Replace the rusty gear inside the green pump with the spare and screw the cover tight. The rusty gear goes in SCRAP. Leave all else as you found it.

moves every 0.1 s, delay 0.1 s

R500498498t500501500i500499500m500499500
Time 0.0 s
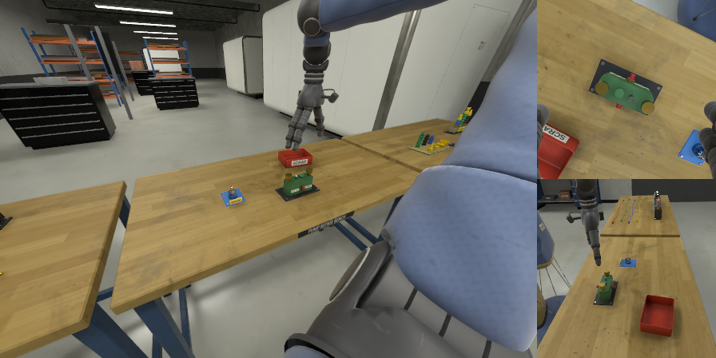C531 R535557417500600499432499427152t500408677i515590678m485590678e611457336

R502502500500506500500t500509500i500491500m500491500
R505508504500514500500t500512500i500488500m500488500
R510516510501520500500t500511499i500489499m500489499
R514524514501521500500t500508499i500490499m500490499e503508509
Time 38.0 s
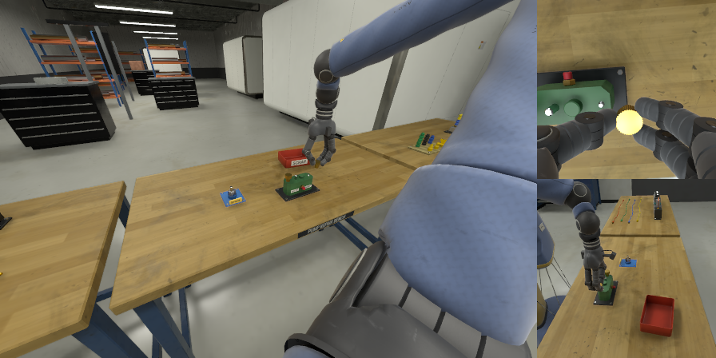C531 R553586431500600500599500515015t500480676i515518678m485518677e611461341

R526505511500546500500
R524510511500546500500
R520516509500546499500
R515520506501546499500
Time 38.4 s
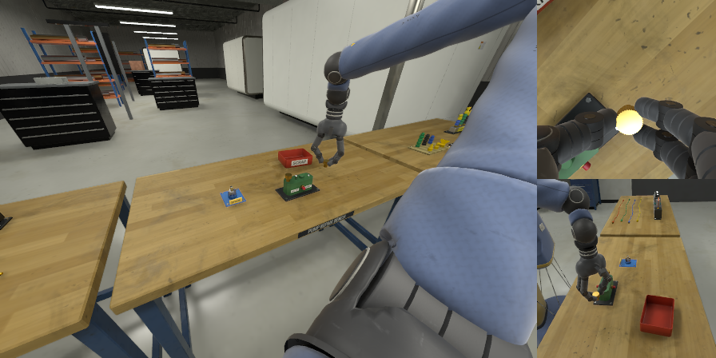C531 R564590436499600499586500448015t500480676i515518678m485518677e619470345

R510524503501546499500
R506526501500546500500
R504526500500540500500e510525515
R501524500501527499500e503515512
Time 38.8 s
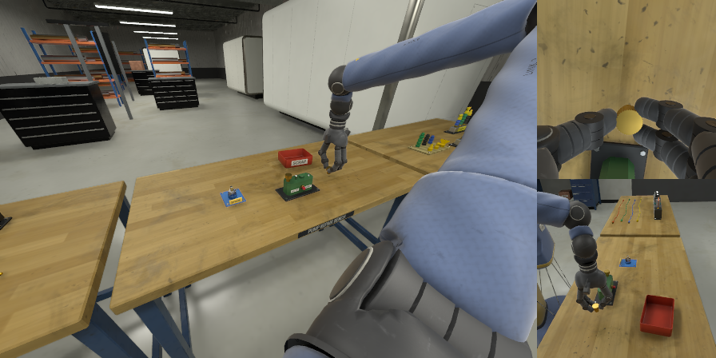C531 R568601438499600499534500406015t500480676i515518678m485518677e626482350

R500519499501514499500e500511510
R500513498500506500500e501510507
R500507498
hold
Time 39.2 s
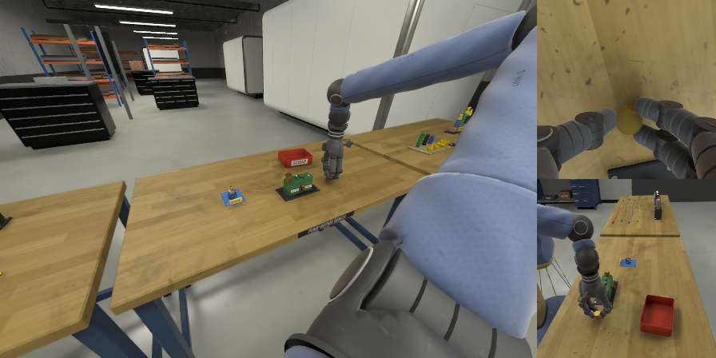C531 R568609438500600499515499401015t500480676i515518678m485518677e626484352

hold
hold
hold
Rt500509497i500494498m500493498
Rt500501500i500499500m500499500
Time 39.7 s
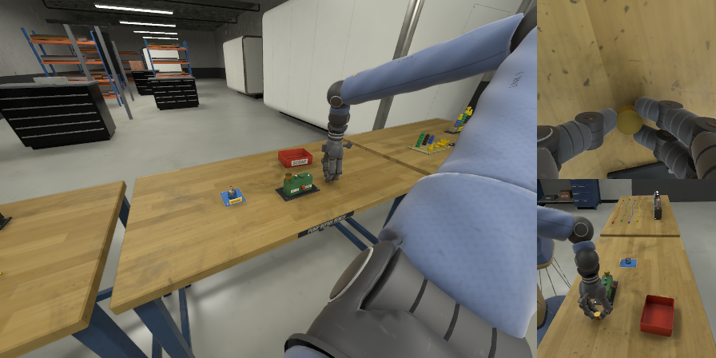C531 R568610438500600500515500401016t500480676i515518678m485518678e626484352

Rt500499500i500501500m500501500
Rt500498500i500503500m500503500
Rt500497500i500504500m500504500
Rt500493500i500509500m500508500
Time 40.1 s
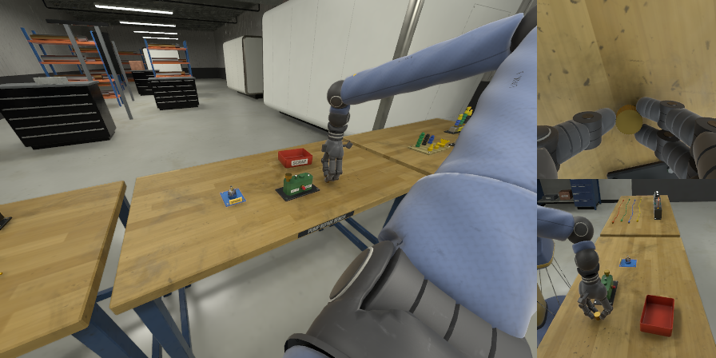C531 R568610438500600500515500401021t500477676i515520678m485521678e626484352

Rt500489500i500516500m500515500
Ri500512500m500511500
Rt500494500i500506500m500506500
hold
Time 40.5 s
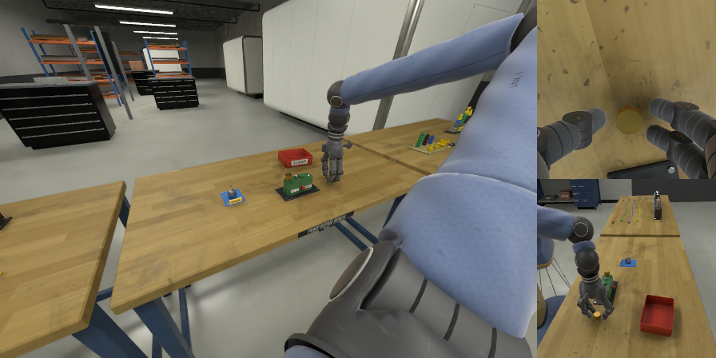C531 R568610438500600500515500401045t500466676i515534678m485533678e626484352

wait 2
R500495499
R500490499
R500483498500506500500
R499473498501520500500
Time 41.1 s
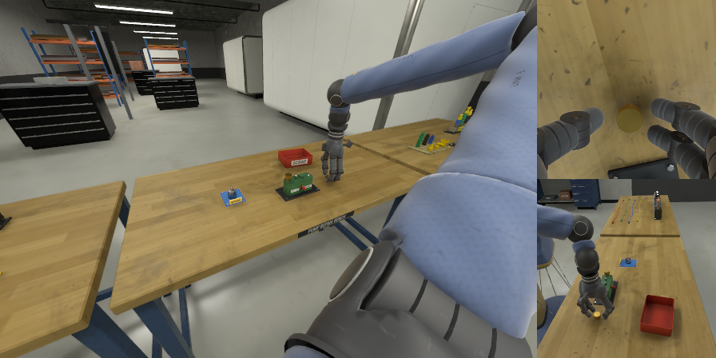C531 R568607438500600500514500401046t500465676i515534678m485533678e626483351

R497466497501533500500
R494463495500542500500
R490465493500546500500
R484470492500547500500
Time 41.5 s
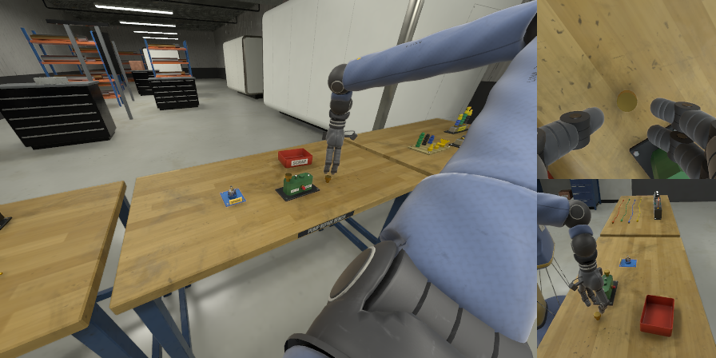C531 R566594437500600500463500407046t500465676i515534678m485533678e627482348

R480475489500545501500
R478482488500542501500e495498505
R476488487499539500500e488487502
R475493486499538500500e489493506
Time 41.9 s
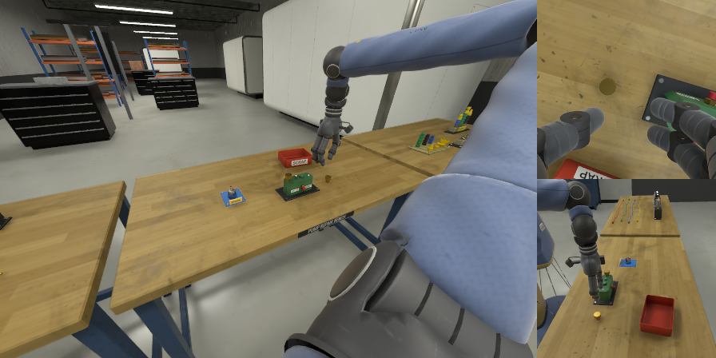C531 R558585433500600501414500449046t500465676i515534678m485533678e625479348

R475496486500537501500e497505508
R475498487500537501500e494498505
R475498487500538501500e490493504
R473498485500540501500e493500508
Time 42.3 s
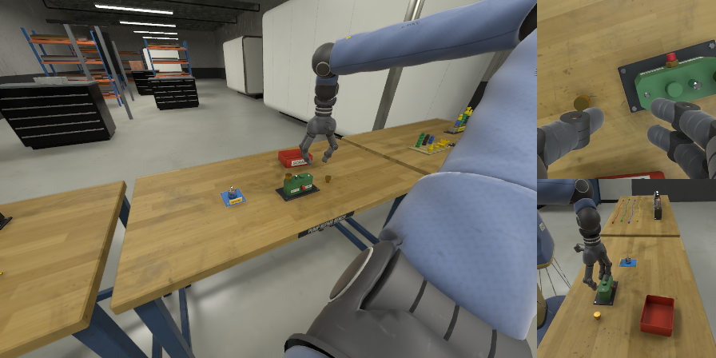C531 R547584428501600500400501502046t500465676i515534678m485533678e621477350

R473498485500540501500
R474499486500539501500
R474499487500538501500e492500508
R474499486500538501500e487490503
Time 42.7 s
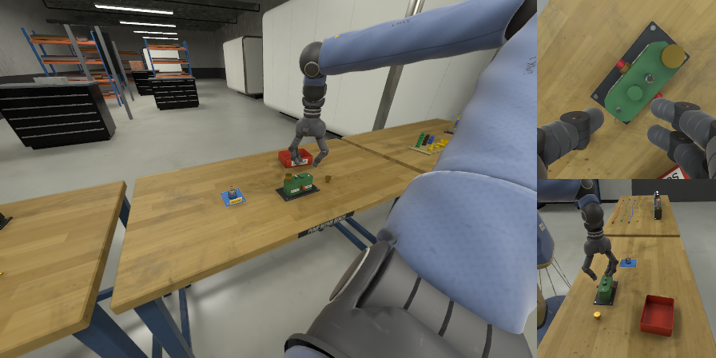C531 R536584422500600500418500557046t500465676i515534678m485533678e619478354

R473499485500539501500e489495507
R473501485500540501500
R475507487500541501500
R478513488500538501500e496514516
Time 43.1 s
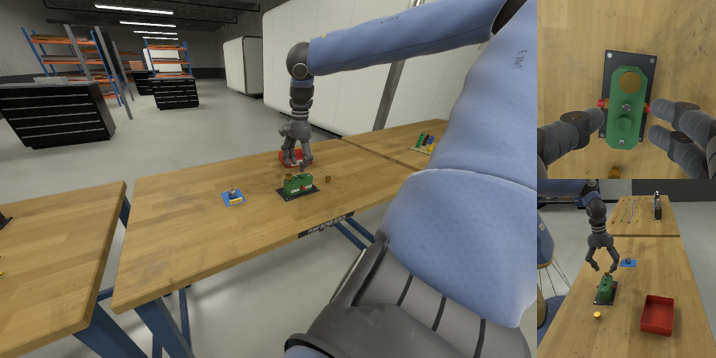C531 R524585417501600500464500593046t500465676i515534678m485533678e614478359

R487514492500523501500e494503507
R495512496500508501500e494493499
R500506497e497494498
hold
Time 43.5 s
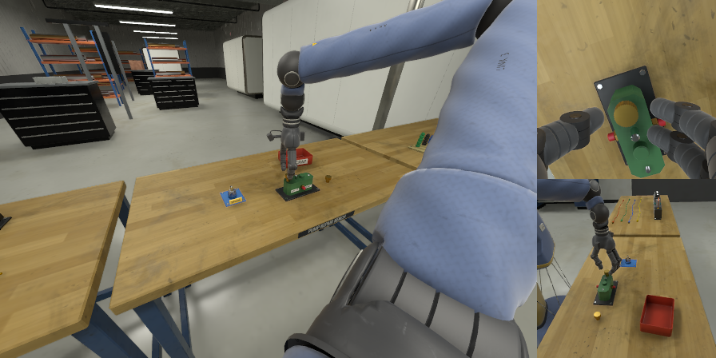C531 R520591414501600500492500600046t500465676i515534678m485533678e611475359

hold
hold
R500501498501504500500t500504500i500495500m500495500
R500504497501507500500
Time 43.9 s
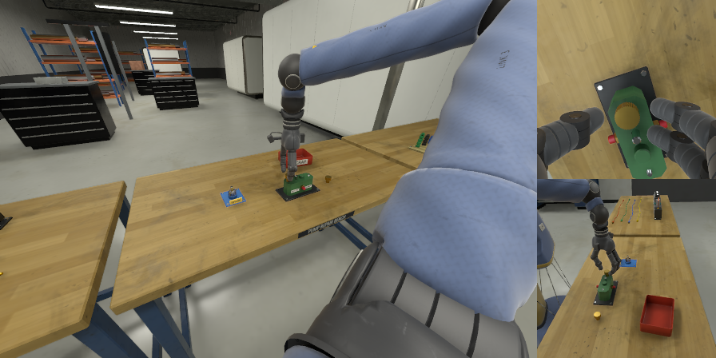C531 R520591414500600500492500600046t500465676i515534678m485533678e611476359

R501504497500506500500t500504500i500495500m500495500
R501502498t500504500i500495500m500495500
Rt500504500i500495500m500495500
Rt500504500i500495500m500495500
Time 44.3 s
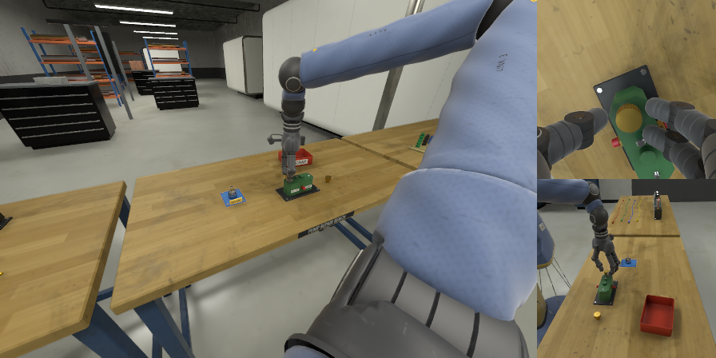C531 R520593414500600500499500600034t500471676i515527678m485527678e612477360

Rt500504500i500495500m500495500
Rt500504500i500495500m500495500
Rt500504500i500495500m500495500
R500498499500499500500t500504501i500495500m500495500
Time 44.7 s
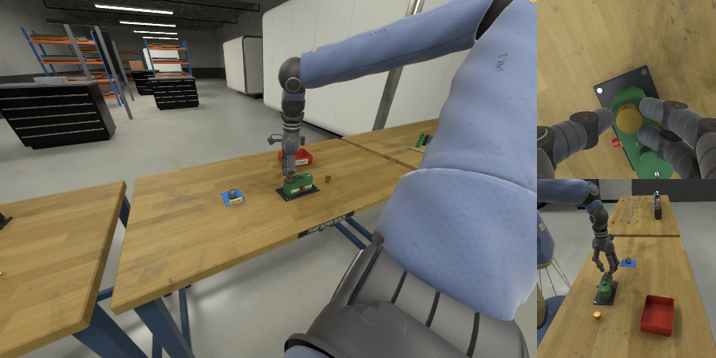C531 R520593414500600500499500600023t500476676i515521678m485521678e612477360

R500498498500493500500t500504501i500495500m500495500
R500499498501485500500t500499500i500499500m500499500
R500499498501471500500t500510496i500491497m500492497
R501499498500458500500t500520491i500483493m500484493
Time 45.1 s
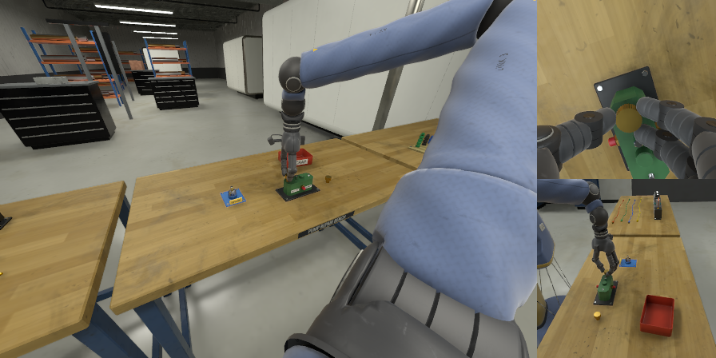C531 R520593414500600501483499598019t500478677i515519679m485519679e611476359

R501499499500452499500t500527487i500478490m500478490e494491496
R500498499500451499500
R500497499500451499500t500526487i500478490m500479491
R500497499500451500500i500478491e494490495
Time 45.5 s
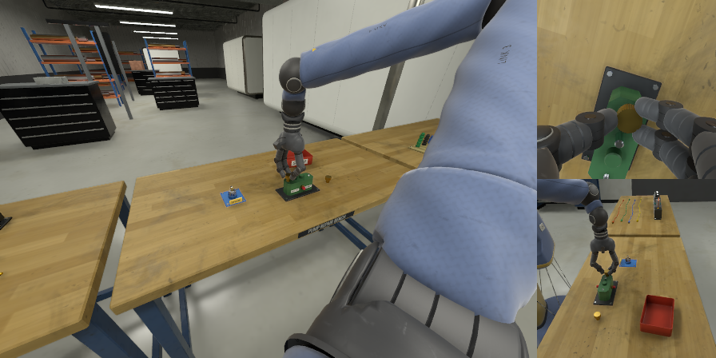C531 R520593414500600500423500564015t500480676i515517678m485517677e609471357

R500497499500451500500
R500497499500451500500
R499497499500452499500
R499497499500452499500e489489496
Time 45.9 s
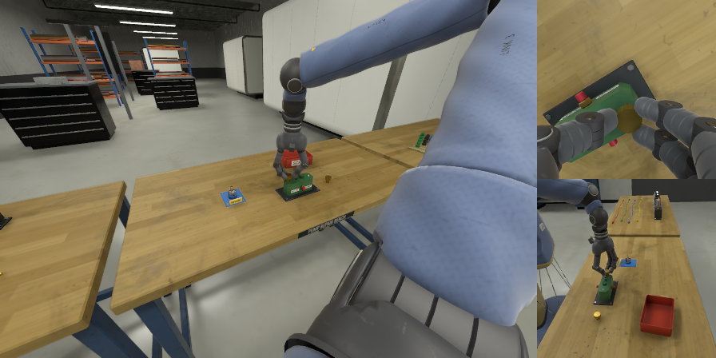C531 R520593414499600500400499496014t500480676i515517678m485517677e606467354

R499497499500451499500
R499497499500451500500
R499497499500451500500e491489496
R499497499501451500500
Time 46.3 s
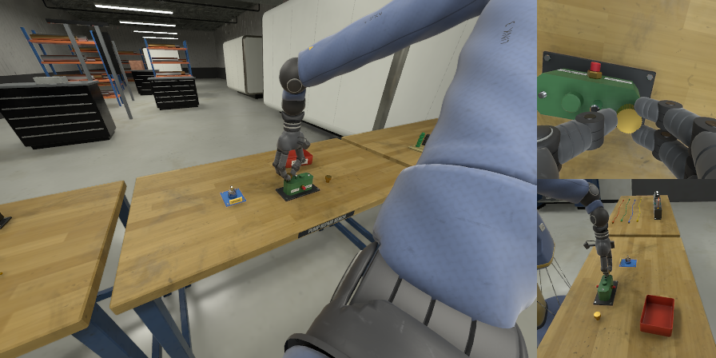C531 R520593414500600500428499431014t500480676i515517678m485517677e602461352

R499497499501452499500
R499497499501452499500
R499497498500451499500e488489495
R499497498500451500500
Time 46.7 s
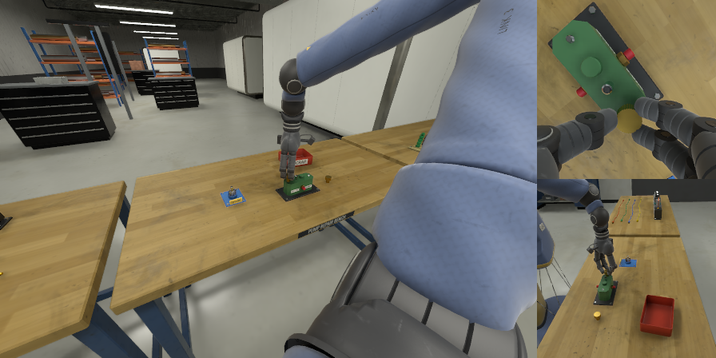C531 R520593415500600500492500400014t500480676i515517678m485517677e596456349

R499497498500452500500
R499497498501452500500e487489495
R499497498501451500500
R499497498501451500500
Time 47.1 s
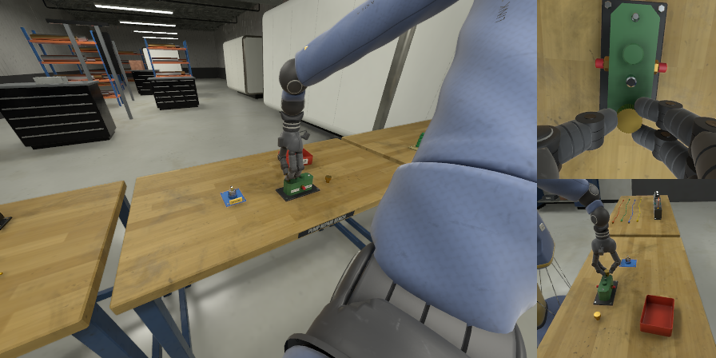C531 R520593414500600500560500420014t500480676i515517678m485517677e591451346

R499497498501451500500
R499497498501451499500
R500497498500451499500e484490495
R500497498500452500500
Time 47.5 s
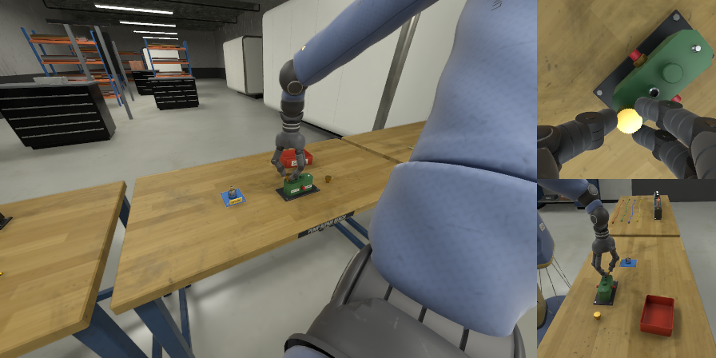C531 R519593414500600500598500481014t500480675i515517678m485517677e585446343

R500497498500452500500
R500496498500451500500
R500496498500451500500e493495497
R500495498500451500500e500499500
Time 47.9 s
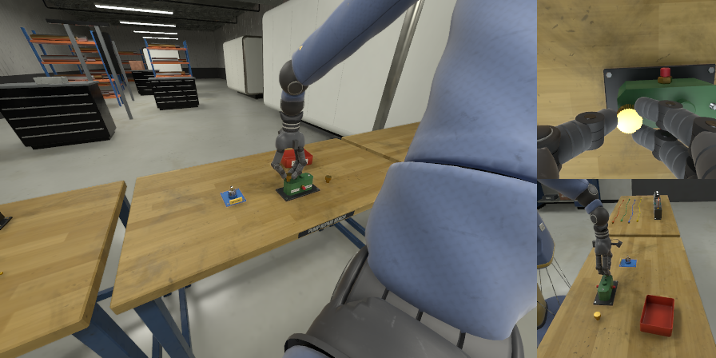C531 R520593414500600500586500551014t500480675i515517678m485517677e580442340

R500495498500451500500e503501501
R500494499500453500500e503502501
R500494499500468500500e503502501
R500494499501487500500
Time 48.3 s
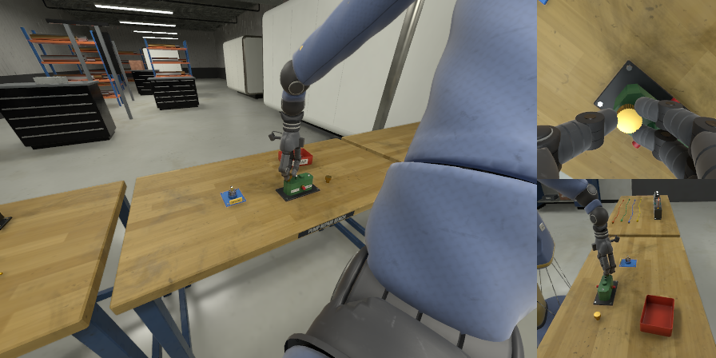C531 R520593413500600500533500594014t500480676i515517678m485517677e580442340

hold
hold
R500498498500500500500
hold
hold
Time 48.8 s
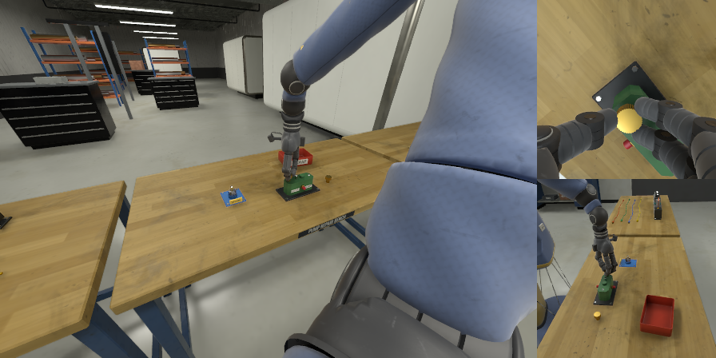C531 R520593413500600501528500596014t500480675i515517678m485517677e581442340

hold
R500496499500501500500t500519492i500484494m500485495e506505505
R499494499500503500500t500506498i500495499m500496499e512509507
R499494499500509500500t500499500i500501500m500501500e520514510
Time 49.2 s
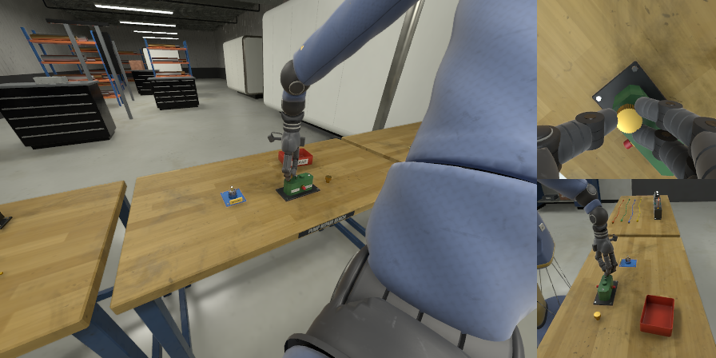C531 R520593413500600500530500596016t500480676i515518678m485518678e583444341

R499494499500515501500t500498500i500502500m500502500e527521514
R499494499500525501500t500497499i500503499m500503499e528524516
R500496499500534500500t500497499i500505499m500504499e520520514
R500499499500539500500t500495500i500506499m500506499e512515512
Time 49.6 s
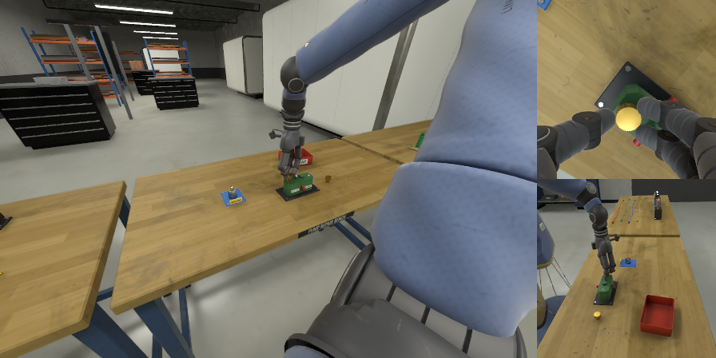C531 R520591414499600500561500579023t500476675i515521678m485521678e593452346

R499499499500543500500t500497501i500505500m500505500
R499499499500546500500t500498501
R500499499500548500500
R500498499500548501500
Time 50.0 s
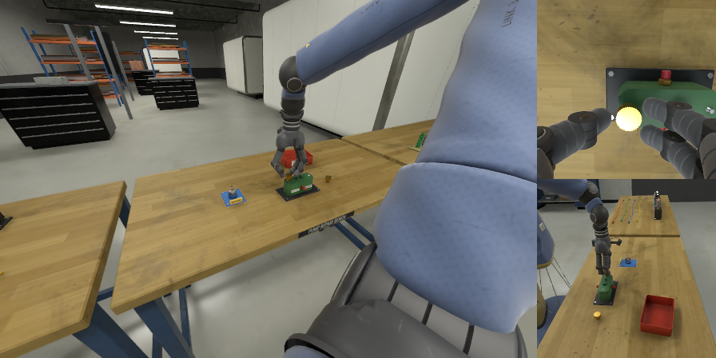C531 R520592414500600500597500524031t500473676i515526678m485526677e598457349

R500498499500549501500
R500499499500549500500
R500499499500548500500
R500499500500548500500e507512508
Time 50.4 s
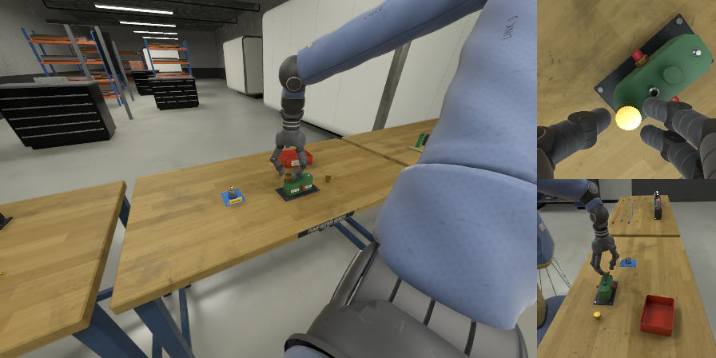C531 R520592414500600500588500453031t500473676i515526678m485526677e603462352

R501498500500548500500
R500498499500548500500
R501498499500548500500
R501499499500549501500
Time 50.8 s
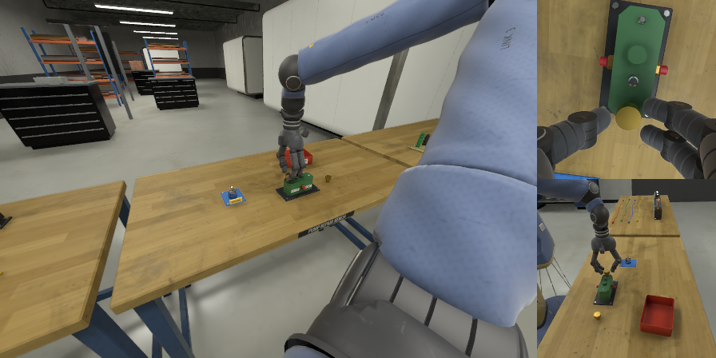C531 R520591415500600500536500407031t500473676i515526678m485526677e606467355

R501499498501549500500
R501498498500547500500e505510507
R500498498500546500500e502505504
R500498498500545500500e501502501
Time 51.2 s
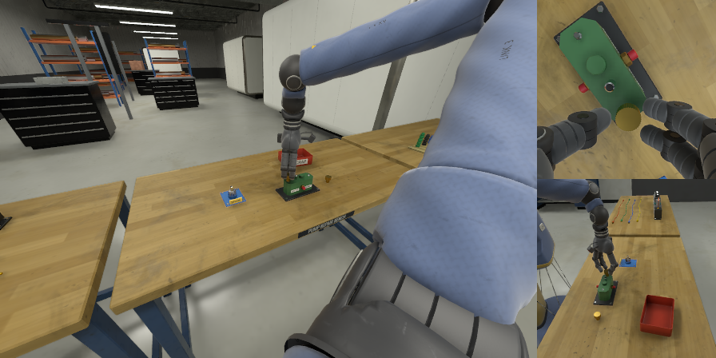C531 R520592415500600500466500406031t500473676i515526678m485526677e609471357

R501499498500546500500
R501498498500547501500
R501499498500548501500
R501499498500548500500e505511507
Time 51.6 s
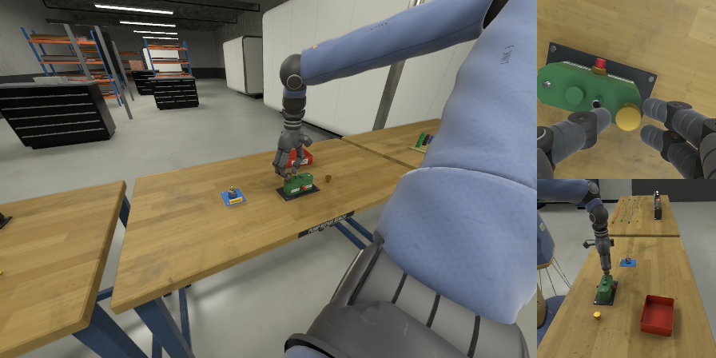C531 R521591414499600500413500450031t500473676i515526678m485526677e611475358

R500499498500548500500
R499499497500548500500
R499500497500548500500
R500500497500549500500
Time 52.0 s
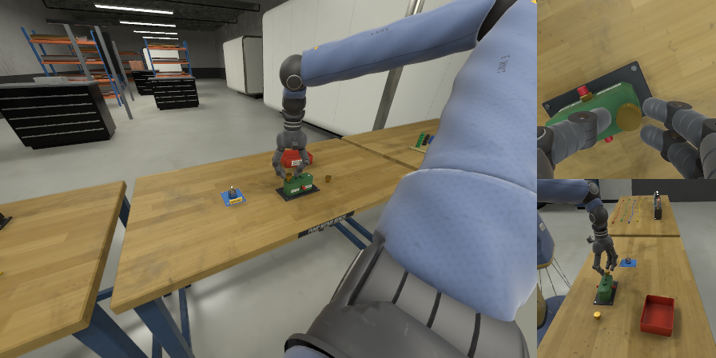C531 R520592414500600500402500520031t500473676i515526678m485526677e613479361

R500500497500549501500e506512505
R499500498500548501500
R499499498500548500500
R499500498500548500500
